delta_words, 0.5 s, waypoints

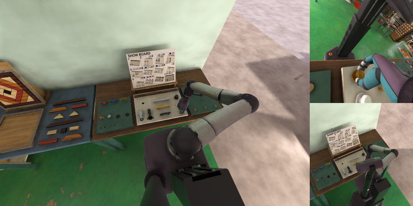R 237 825 399, 1 100 -1, -44 0 -90, 25, tips 14 25 124, 23 63 125, 7 66 126, -10 43 56, -22 42 51. Base. Head -12 60. Camera 1755, 0 87 50, 100 0 0

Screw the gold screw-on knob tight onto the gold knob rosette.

R left 1 away 2 cw 4 close 15t502513497i500498499m500497499r500499500l501499501 B500500500
